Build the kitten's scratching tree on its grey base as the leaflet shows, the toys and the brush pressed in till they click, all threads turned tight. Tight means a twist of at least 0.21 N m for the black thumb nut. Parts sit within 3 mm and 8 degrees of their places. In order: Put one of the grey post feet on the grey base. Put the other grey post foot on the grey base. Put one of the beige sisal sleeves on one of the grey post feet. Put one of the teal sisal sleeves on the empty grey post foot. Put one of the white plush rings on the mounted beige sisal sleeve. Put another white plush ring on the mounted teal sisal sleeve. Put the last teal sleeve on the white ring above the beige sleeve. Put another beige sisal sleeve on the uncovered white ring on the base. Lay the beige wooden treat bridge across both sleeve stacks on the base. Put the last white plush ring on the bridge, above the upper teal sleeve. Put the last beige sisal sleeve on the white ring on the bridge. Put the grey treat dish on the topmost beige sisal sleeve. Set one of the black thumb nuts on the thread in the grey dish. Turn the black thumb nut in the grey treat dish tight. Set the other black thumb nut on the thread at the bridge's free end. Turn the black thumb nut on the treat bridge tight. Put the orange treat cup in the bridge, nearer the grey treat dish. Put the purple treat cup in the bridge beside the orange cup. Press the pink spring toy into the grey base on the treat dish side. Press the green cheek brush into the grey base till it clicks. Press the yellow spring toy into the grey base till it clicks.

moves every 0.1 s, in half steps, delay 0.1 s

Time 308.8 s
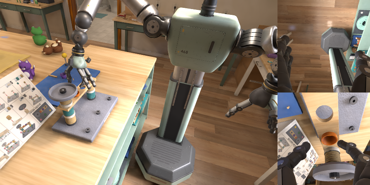C539 R426639439485594469591501459055t500463645i523602629m500536646r477603629e466524514 L616617363500600501405500532126t500576645i523426647m500426647r477426647e685528386

R436496583500510500500e515496524
R436506581500512500500
R438514581500514500500
R442518582500516500500
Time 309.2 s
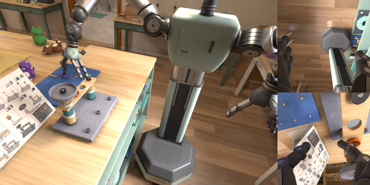C539 R413637456483594470588501453055t500463645i523602629m500536646r477603629e470522520 L616617363500600501405500532126t500576645i523426647m500426647r477426647e685528386

R446524583500516500500
R448530583500516500500
R448534583500516500500
R450538583500514502500
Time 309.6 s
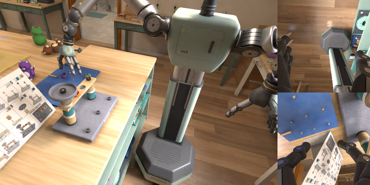C539 R401643474481594472582500443055t500463645i523602629m500536646r477603629e468527523 L616617363500600501405500532126t500576645i523426647m500426647r477426647e685528386

R455540580500514502500
R456542583500512500500
R456542581500510500500
R456546583
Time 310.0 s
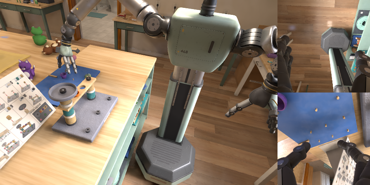C539 R390652492478594473576499435055t500463645i523602629m500536646r477603629e464534526 L616617363500600501405500532126t500576645i523426647m500426647r477426647e685528386

R459548579502504502500
R461552580
R464552574
R471546559
